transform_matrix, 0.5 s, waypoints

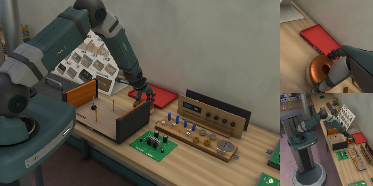R 207 621 35, 0 -1 -100, 25 97 -1, 89, tips 15 -8 124, 22 96 125, 4 96 125. Base. Camera 597 -460 722, -31 82 -48, 92 38 5
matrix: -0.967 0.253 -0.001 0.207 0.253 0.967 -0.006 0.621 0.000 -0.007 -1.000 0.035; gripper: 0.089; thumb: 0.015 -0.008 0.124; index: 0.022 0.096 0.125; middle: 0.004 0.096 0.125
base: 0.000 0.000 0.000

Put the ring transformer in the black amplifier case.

matrix: -0.971 0.239 0.003 0.198 0.239 0.971 0.004 0.617 -0.002 0.004 -1.000 0.145; gripper: 0.074; thumb: 0.018 0.038 0.125; index: 0.021 0.063 0.123; middle: 0.005 0.078 0.123
base: 0.000 0.000 -0.001
